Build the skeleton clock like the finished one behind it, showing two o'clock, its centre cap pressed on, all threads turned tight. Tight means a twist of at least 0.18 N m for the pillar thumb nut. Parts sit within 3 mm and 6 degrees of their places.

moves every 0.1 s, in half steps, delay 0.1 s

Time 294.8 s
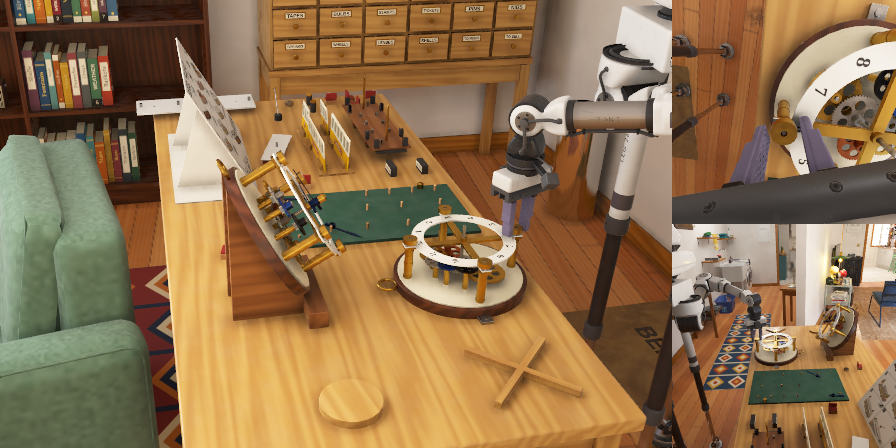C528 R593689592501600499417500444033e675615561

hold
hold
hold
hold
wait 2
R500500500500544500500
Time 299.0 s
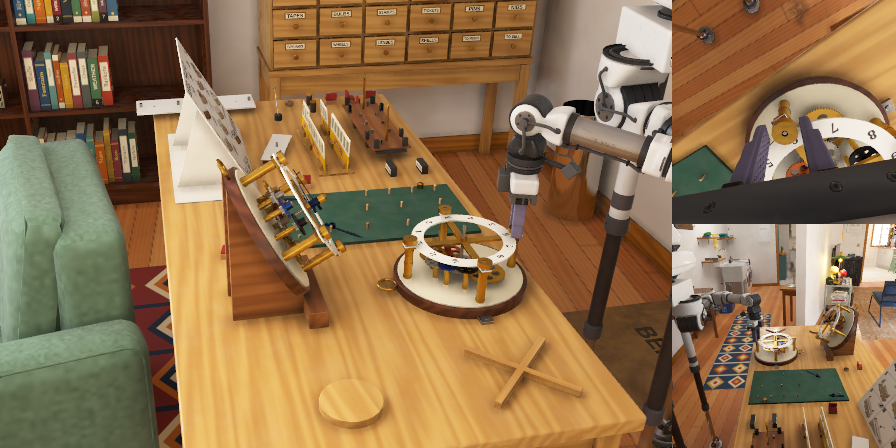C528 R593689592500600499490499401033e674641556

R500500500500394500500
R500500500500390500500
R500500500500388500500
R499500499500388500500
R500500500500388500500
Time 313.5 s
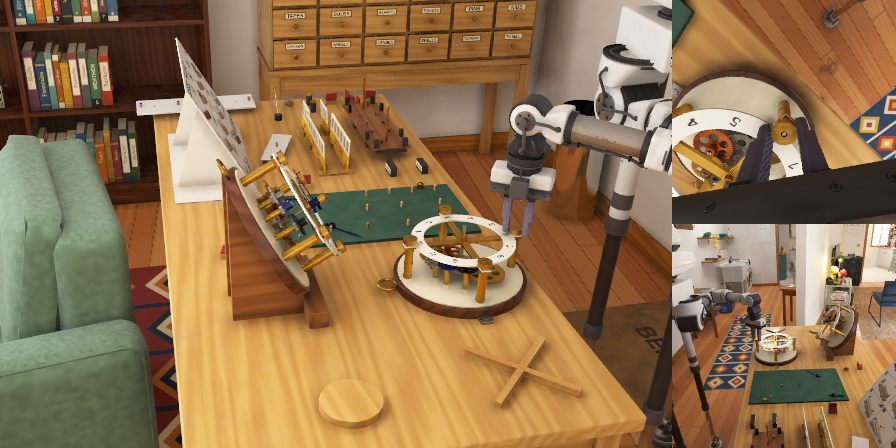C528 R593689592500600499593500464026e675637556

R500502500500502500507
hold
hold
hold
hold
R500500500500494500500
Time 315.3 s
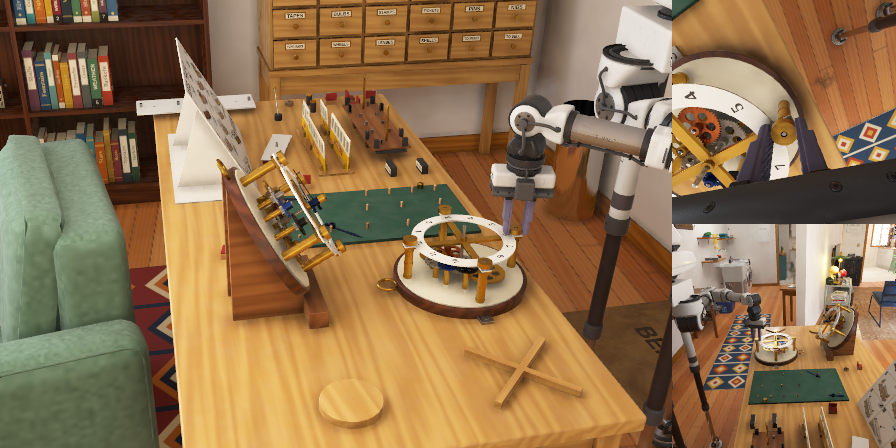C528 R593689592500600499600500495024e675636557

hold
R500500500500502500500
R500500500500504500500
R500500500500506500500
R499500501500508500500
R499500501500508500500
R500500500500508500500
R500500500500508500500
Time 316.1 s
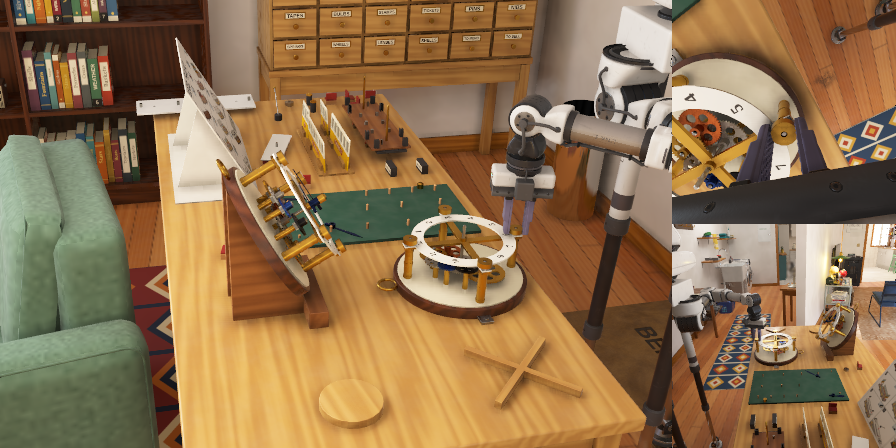C528 R593689592500600499600500492024e675636556

R500500500500508500500
R499500501500510500500
R499500501500510500500
R500500500500508500500
R500500500500508500500
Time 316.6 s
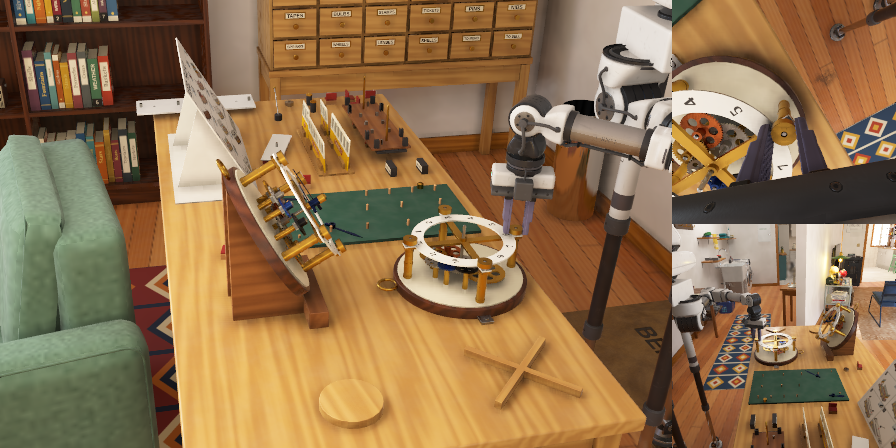C528 R593689592500600499599500487024e675636556

R500500500500508500500
R500500500500508500500
R500500500500508500500
R500500500500508500500
R500500500500508500500
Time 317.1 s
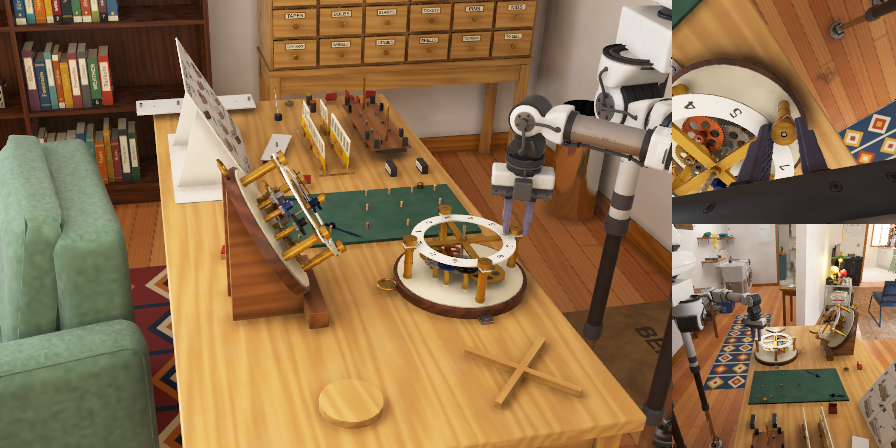C528 R593689592500600499599500483025e675636556

R500500500500508500500
R499498501500508500500
R499498501500508500500
R500498500500508500500
R500498500500508500500
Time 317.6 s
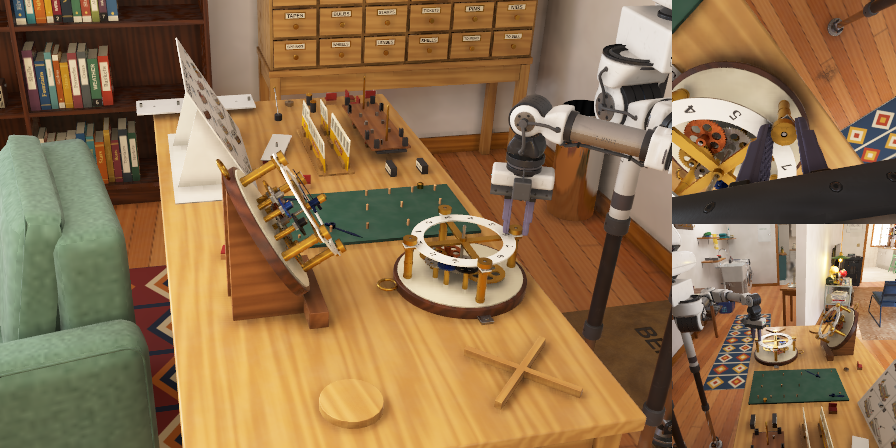C528 R593689592500600499598500479025e675636556

R500498500500508500500
R500498500500508500500
R500498500500508500500
R500498500500508500500
hold
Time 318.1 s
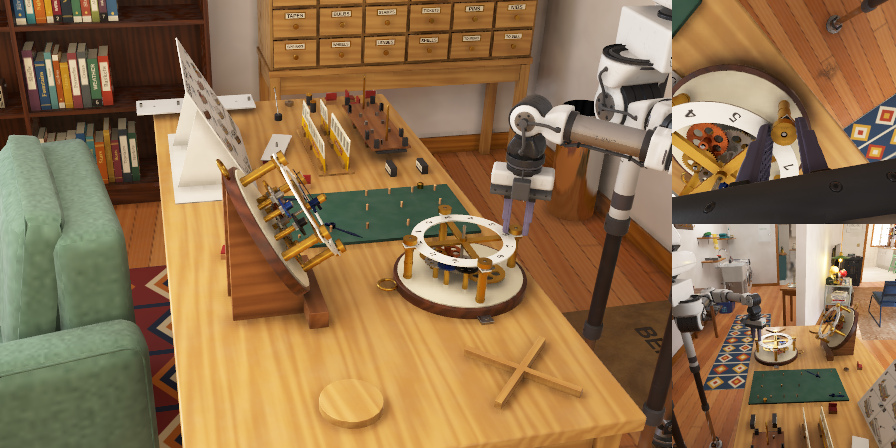C528 R593689592500600499597499474025e675637556

R500498500500506500500
R500498500500508500500
R500498500500508500500
R499498501500508500500
R499498501500508500500
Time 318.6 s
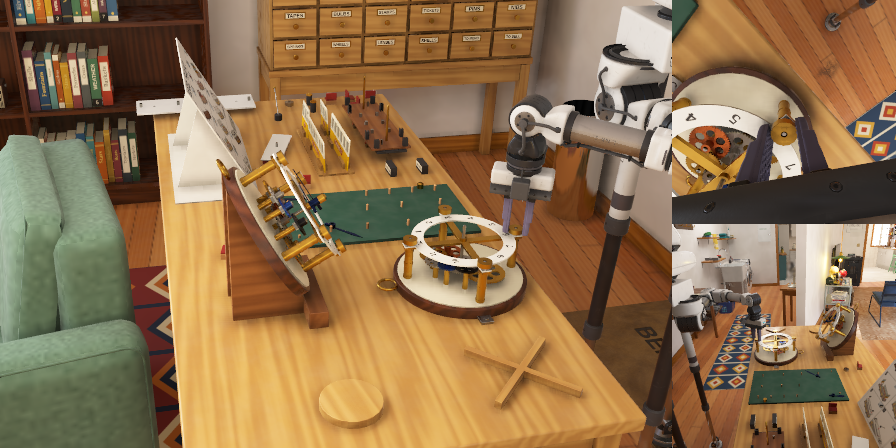C528 R593689592500600499595499470025e675637556

hold
R500498500500506500500
R500498500500508500500
R500498500500508500500
R500498500500508500500
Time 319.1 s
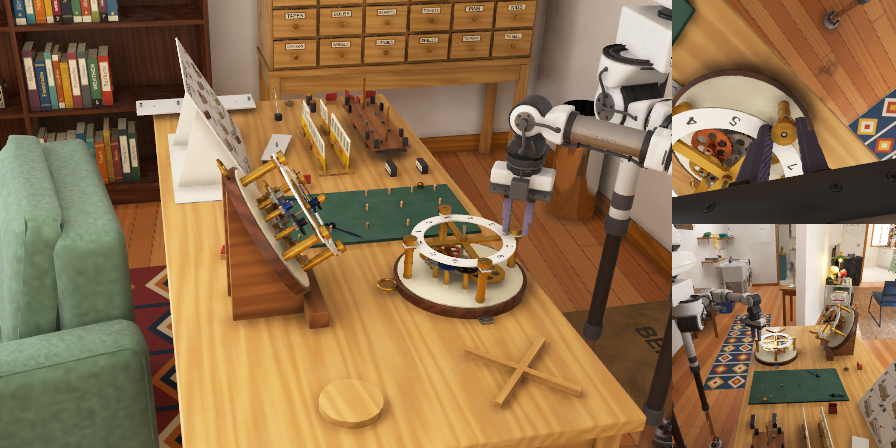C528 R593689592500600499594499466025e675637556

hold
R499498501500506500500
R499498501500506500500
R500498500500506500500
hold
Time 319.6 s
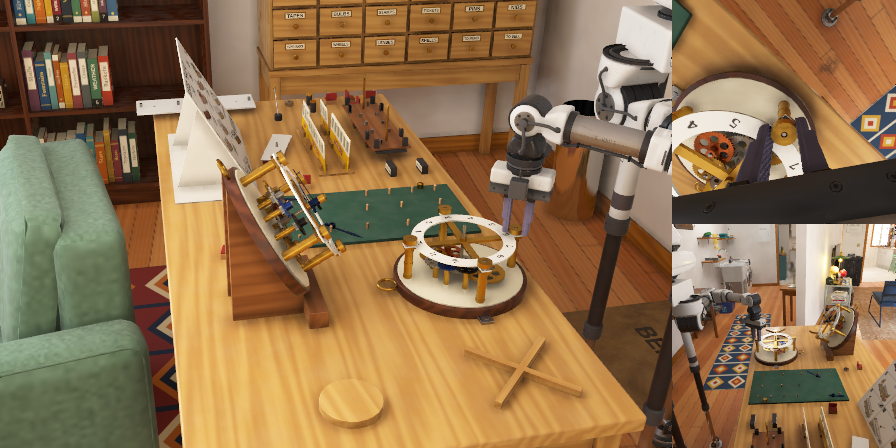C528 R593689592500600499593499462026e675637556

hold
hold
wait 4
R499496499500502500510
R499496499500502500507
hold
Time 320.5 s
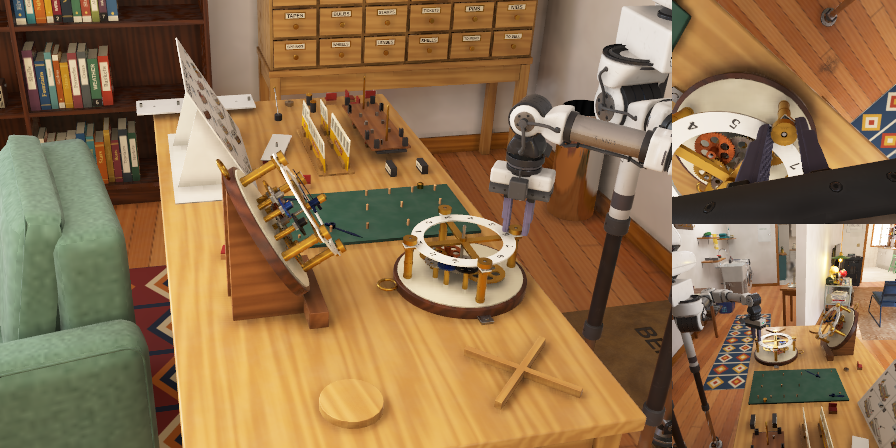C528 R593689592501600499592499461027e675637556

hold
R500502500500480500500e497506500
R501502501500446500500
R501500501500438500467
R500500500500464500500
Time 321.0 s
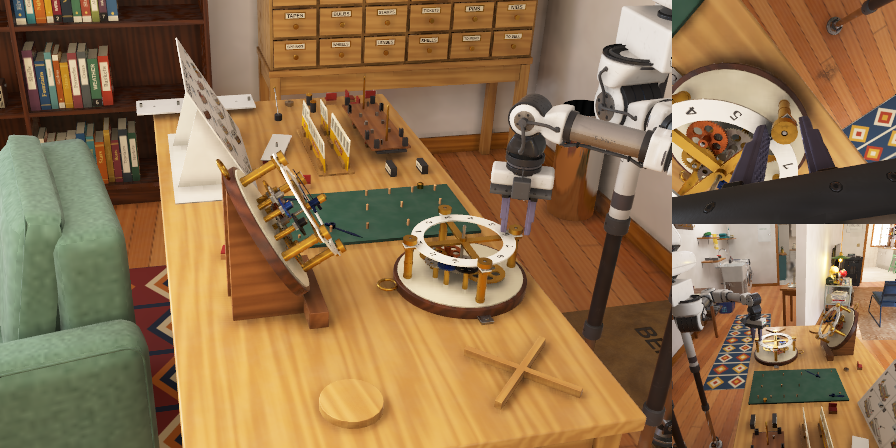C528 R593689592501600499599499483026e674637556

hold
hold
R500500500500500500500
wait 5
R500502500
hold
hold
R500502500500502500500
R500502500500504500500
R500502500500506500500
R500502500500506500500
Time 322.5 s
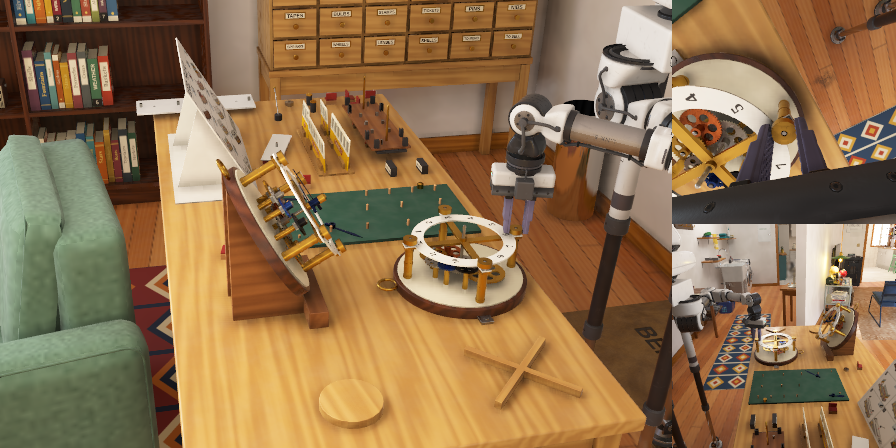C528 R593689592501600499600499492024e675636556

R500502500500508500500
R500502500500508500500
R500502500500508500500
R500502500500508500500
R500502500500510500500
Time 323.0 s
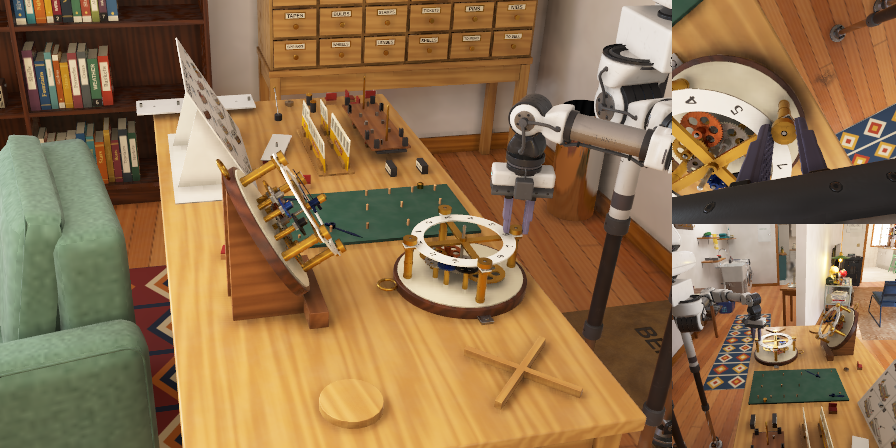C528 R593689592500600499599499488024e675637556

R500502500500510500500
R500502500500510500500
R500502500500508500500
R500502500500508500500
R500502500500508500500
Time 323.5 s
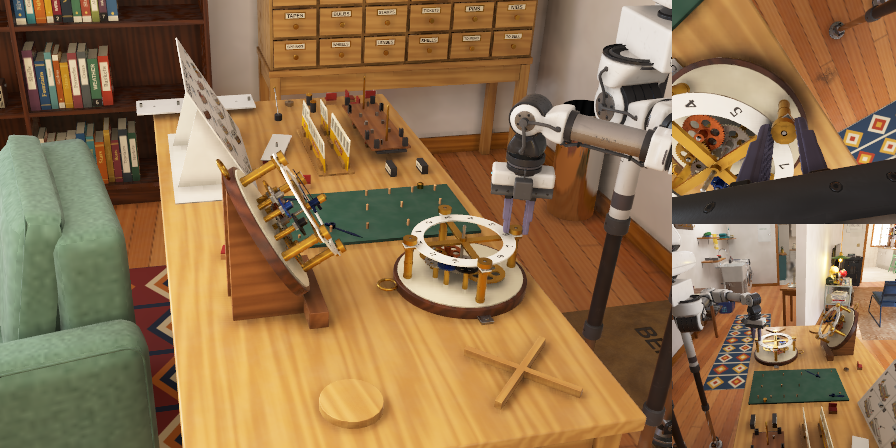C528 R593689592500600499599500484024e675637556

R500502500500510500500
hold
R499502501500508500500
R499502501500508500500
R499502501500510500500
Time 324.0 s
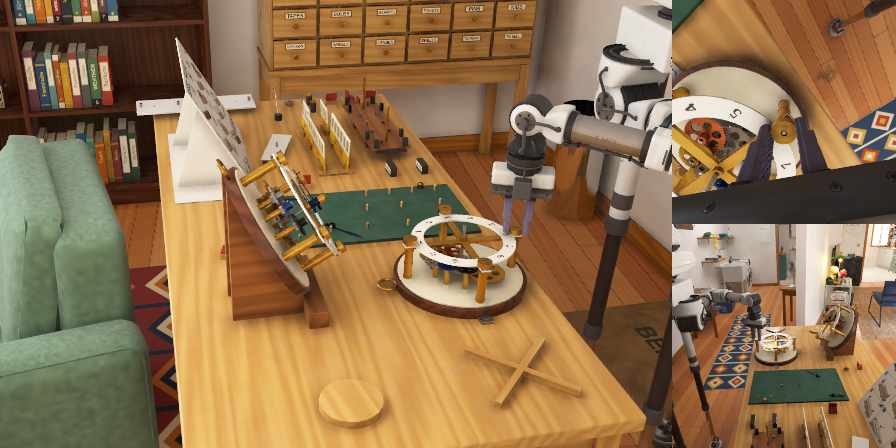C528 R593689592500600499598500480025e675637556

hold
R500502500500508500500
R500502500500508500500
R500502500500508500500
R500502500500508500500
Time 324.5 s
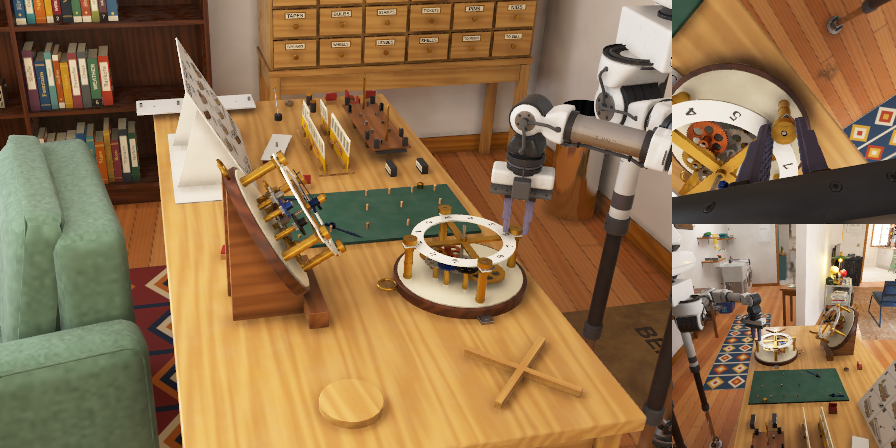C528 R593689592500600499597500475025e675637556

R500502500500510500500
hold
R499502501500508500500
R499502501500508500500
R500502500500508500500
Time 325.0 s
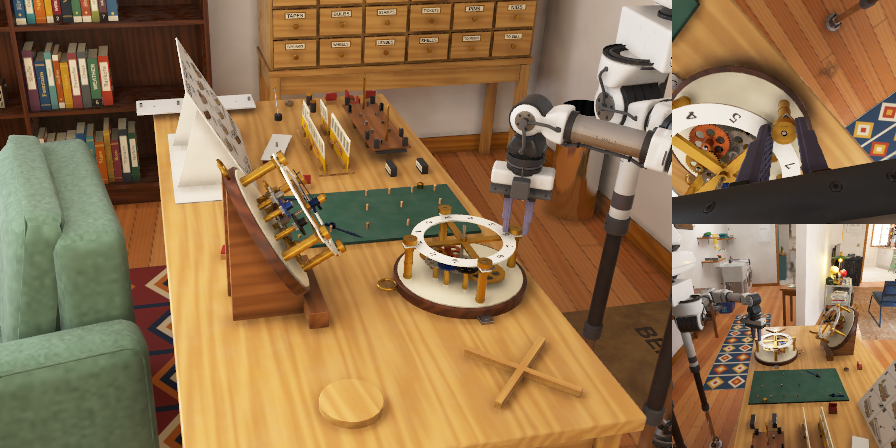C528 R593689592500600499595500470025e675637556

R500502500500508500500
R500502500500508500500
R500502500500508500500
hold
R500502500500506500500
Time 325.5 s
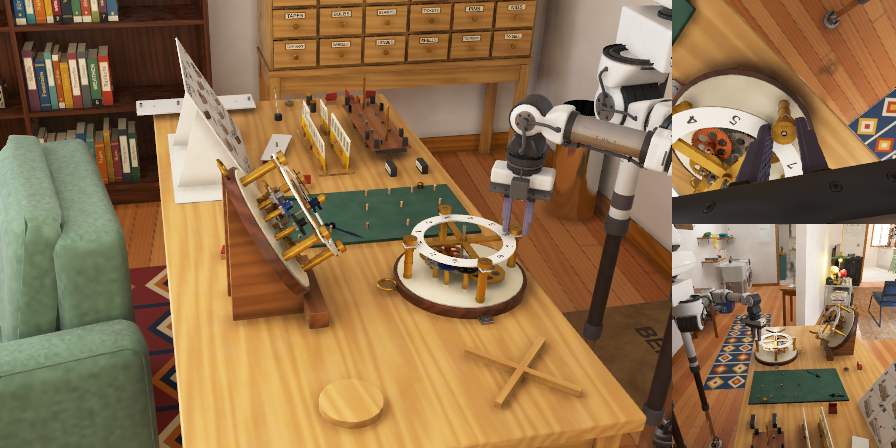C528 R593689592500600499594500466025e675638556

R500502500500508500500
R500502500500508500500
R499502501500508500500
R499502501501508499500
R500502500501508499500
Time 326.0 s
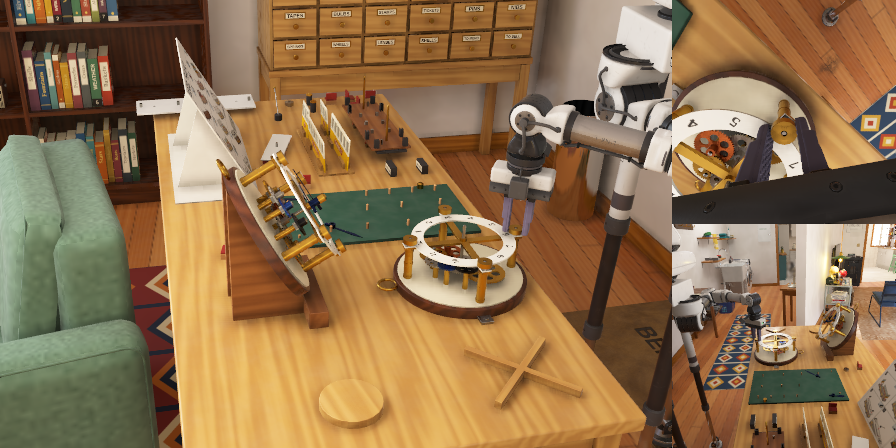C528 R593689592500600499593499462026e675638556

R500502500500506500500
hold
hold
R500502500500502500510
R500502500500502500507
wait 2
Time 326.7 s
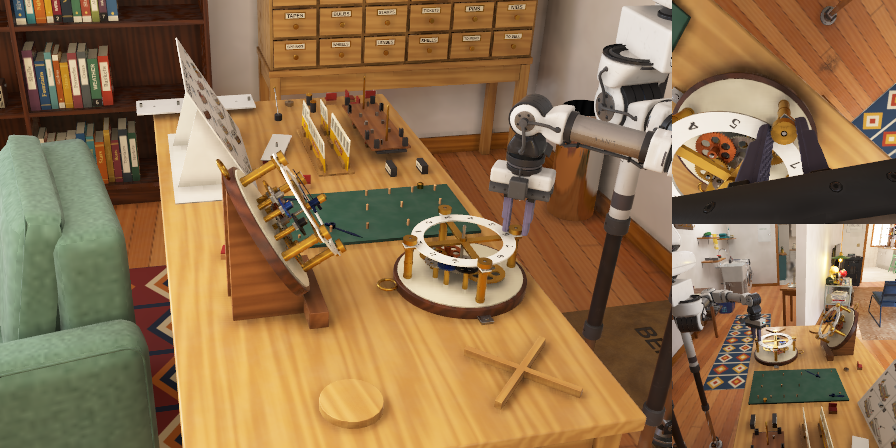C528 R593689592500600499592499460029e675638556

hold
hold
R500500500500484500500
R500500500500452500500
R500500500500444500467
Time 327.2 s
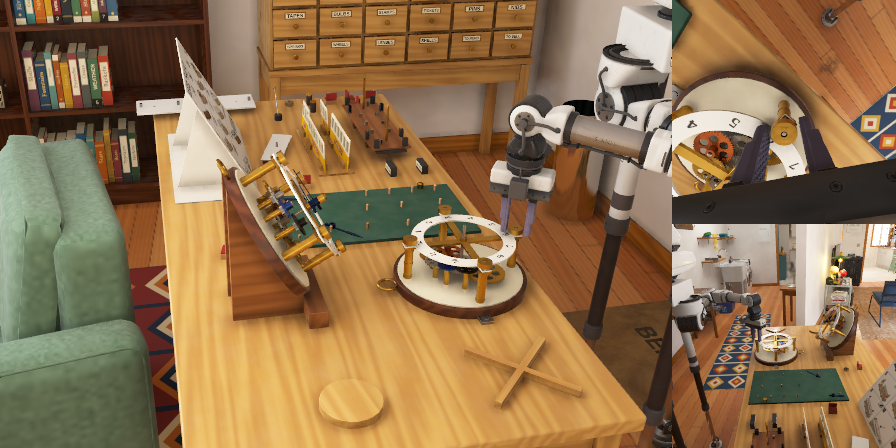C528 R593689592500600499594499467033e675638556

R500500500500466500500
hold
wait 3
R500500500500504500500
hold
R500500500500506500500
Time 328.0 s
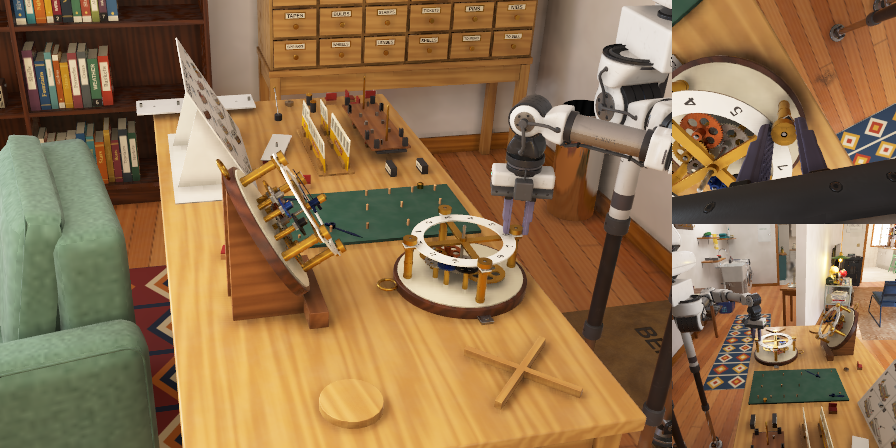C528 R593689592500600499599499488024e675636556

R500500500500508500500
R500500500500508500500
R500500500500508500500
R500500500500508500500
R500500500500508500500
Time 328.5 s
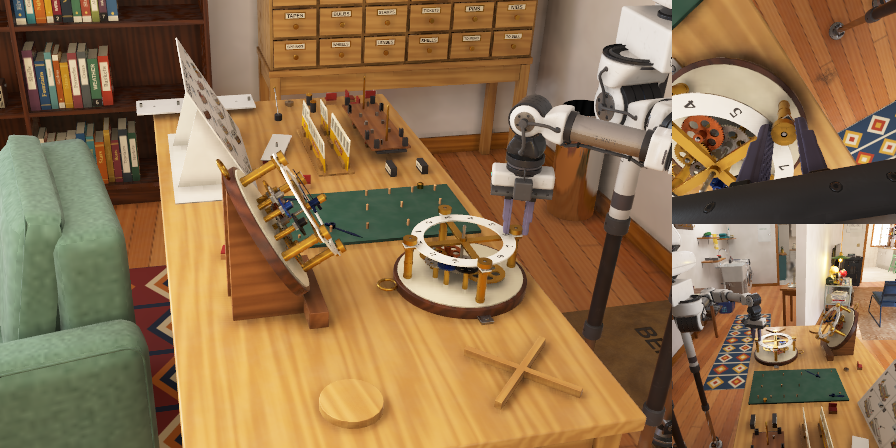C528 R593689592500600499599499484024e675637556

R500500500500508500500
R500500500500510500500
hold
R500500500500508500500
R500500500500508500500
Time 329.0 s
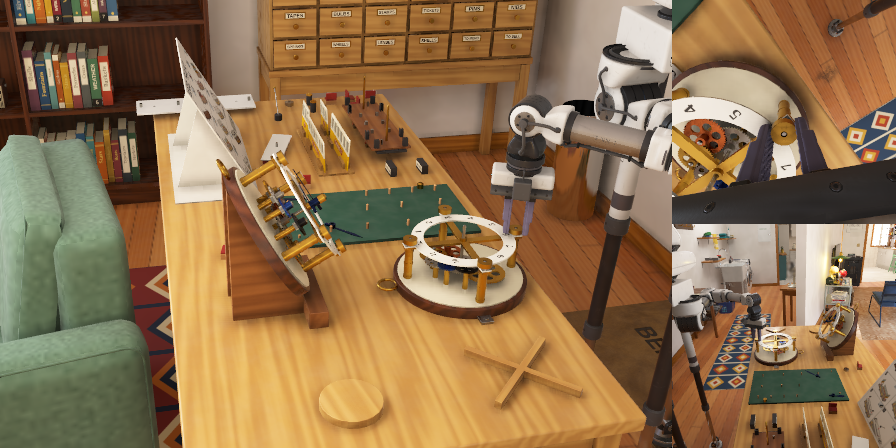C528 R593689592500600499598499480024e675637556

R500500500500508500500
R500500500500508500500
R500500500500508500500
R500500500500508500500
R500500500500508500500
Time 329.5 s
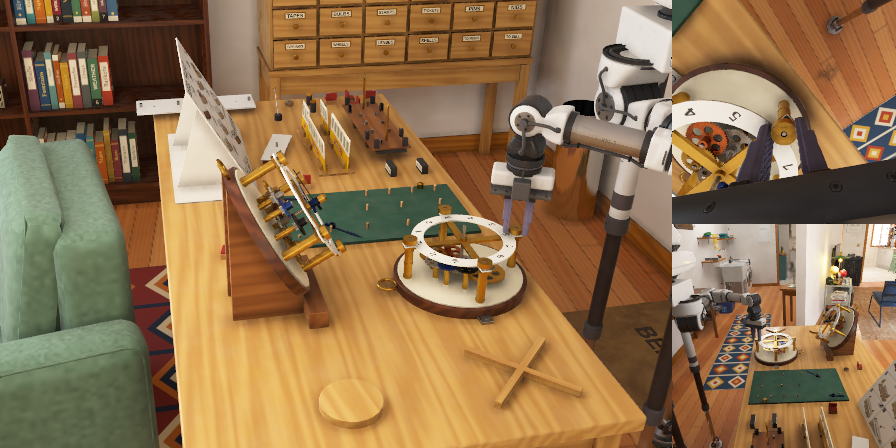C528 R593689592500600499597500476025e675637556

R500500500500508500500
R500500500500508500500
R499498501500508500500
R499498501500508500500
R500498500500508500500
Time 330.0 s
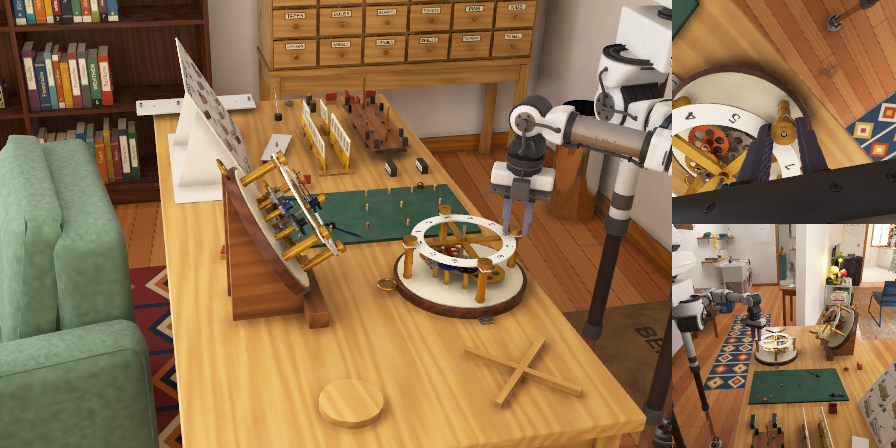C528 R593689592500600499596500471025e675637556

R500498500500508500500
hold
R500498500500506500500
R499498501500508500500
R499498501500508500500
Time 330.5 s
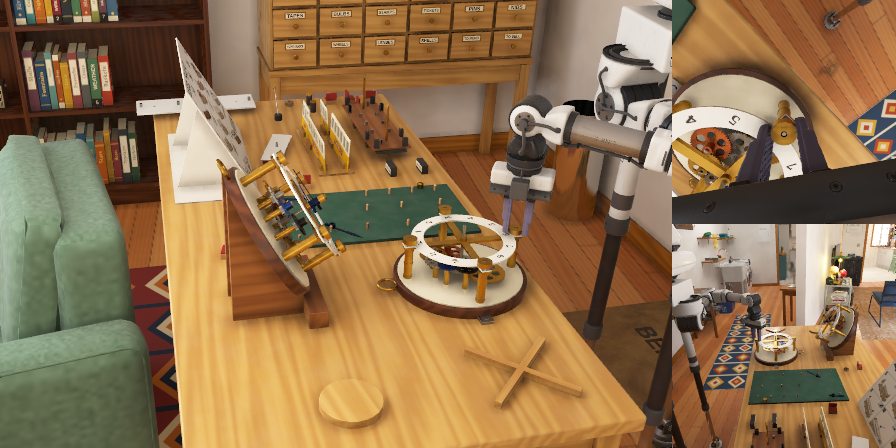C528 R593689592500600499595499467025e675637556

R500498500500508500500
R500498500500508500500
R500498500500508500500
hold
R500498500500506500500
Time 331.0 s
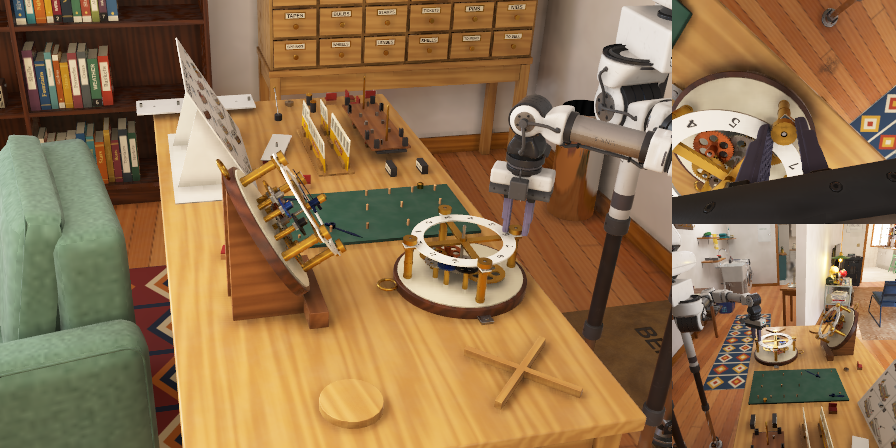C528 R593689592500600499593499463025e675638556

R500498500500508500500
R500498500500508500500
R499498501500508500500
hold
R500498500500506500500
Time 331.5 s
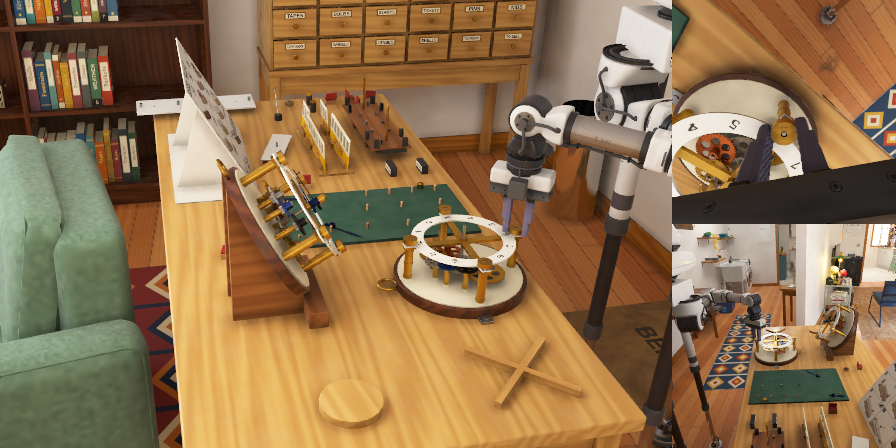C528 R593689592500600499591499458026e675638556

R500498500500508500500
hold
hold
R499498501500504500500
hold
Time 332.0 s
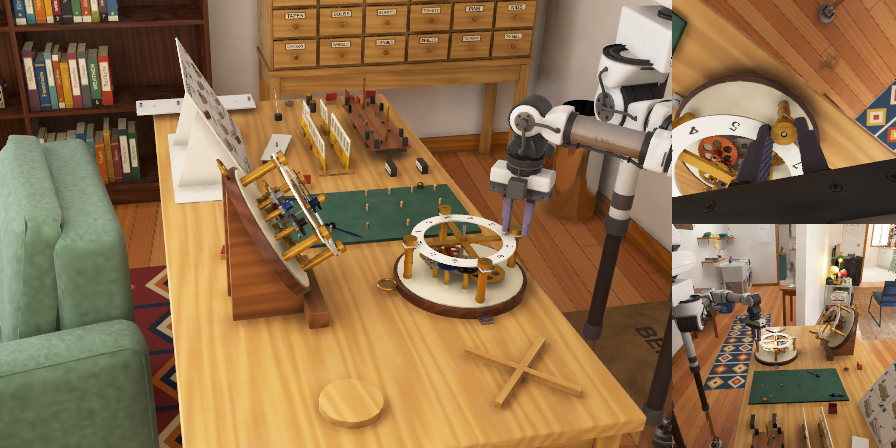C528 R593689592500600499590499455026e675638556

R500498500500502500510
R500498500500502500507
hold
hold
hold
R500500500500500500500
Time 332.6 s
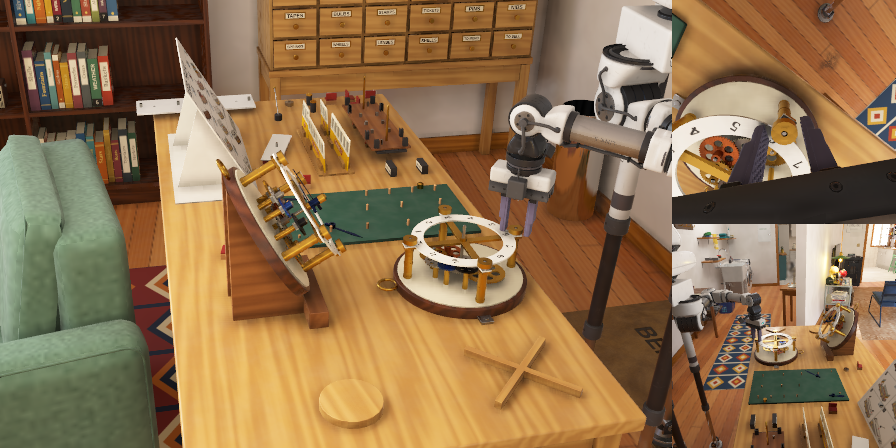C528 R593689592500600499589499454036e674638556

R500502500500480500500
R500500500500448500500
R500500500500442500500
R500500500500466500500
hold
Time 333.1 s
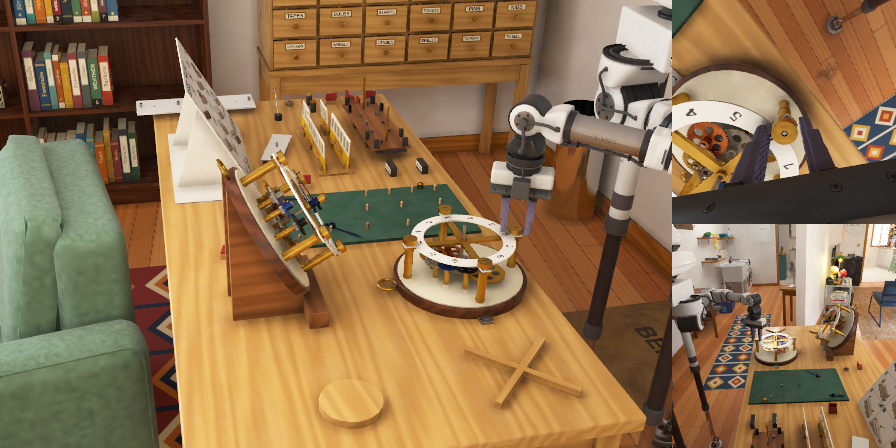C528 R593689592500600499598499479033e675636556

hold
R500500500500500500467
hold
hold
hold
hold
